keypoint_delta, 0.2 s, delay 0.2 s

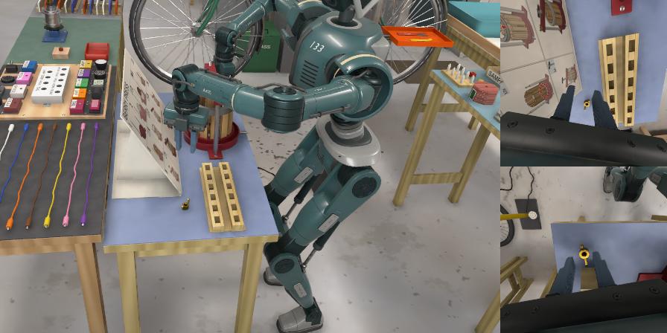R -28 828 1619, 0 100 0, 39 0 -92, 30. L -108 737 1078, 0 100 0, 98 0 -21, 30. Base. Camera 872, 6 59 81, 100 -9 0

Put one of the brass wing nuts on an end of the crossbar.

R500500500 L510555416499500494502500505 B500500500
